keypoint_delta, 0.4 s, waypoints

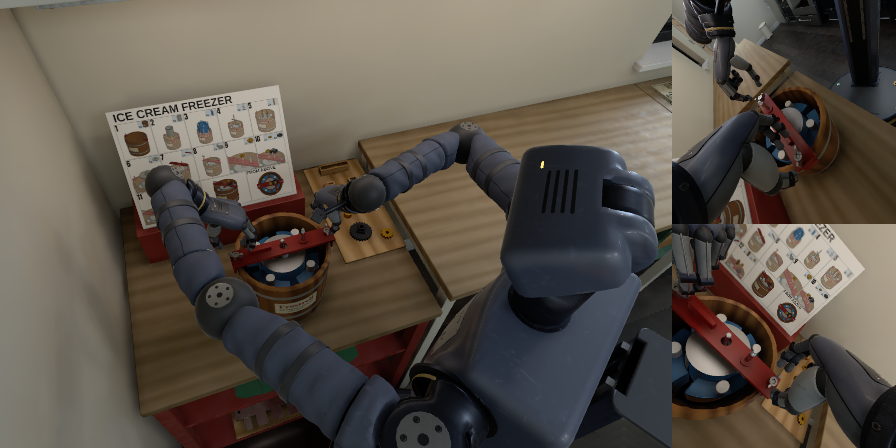R 28 812 649, 0 100 0, -55 0 83, 33, tips 15 23 124, 24 71 125, 6 71 125, -10 40 66, -21 39 60. L -183 816 578, 0 100 0, -99 0 -17, 44, tips 11 -16 124, 24 -82 124, 6 -67 125, -10 -41 62, -22 -40 55. Base. Camera 1063, 5 78 62, 100 -6 0

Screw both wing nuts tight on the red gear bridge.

R499501500503499497499499504t500500500i500500501m500500500r500500501l500500500 L500497500511500502489500498t504494501i499511501m500497500r500500502l500500503 B500500500
